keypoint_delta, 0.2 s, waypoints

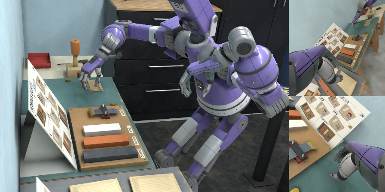R -183 735 1506, 0 100 1, -81 0 -59, 38, tips 15 21 125, 24 73 125, 7 74 126, -10 40 66. L 211 494 1024, 0 100 0, 95 0 -30, 30, tips 15 -24 124, 21 -69 126, 4 -69 125, -12 -70 122. Base. Camera 834, 4 45 89, 100 -9 0

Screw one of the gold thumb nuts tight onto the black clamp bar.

R469500547499500509502500491t500501500i500500500m500500500r500500500 L500500500496500501504500499t500500500i500500500m500501499 B500500500
